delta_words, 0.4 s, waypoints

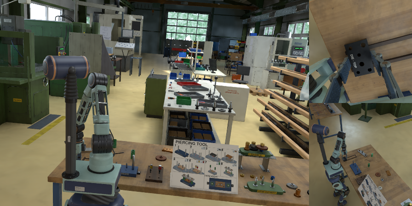R -441 872 1659, 0 100 0, 8 0 100, 55. Base. Camera 906, 2 23 97, 100 -8 0

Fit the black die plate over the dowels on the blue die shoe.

R right 23 up 71 away 5 close 11 B500500500
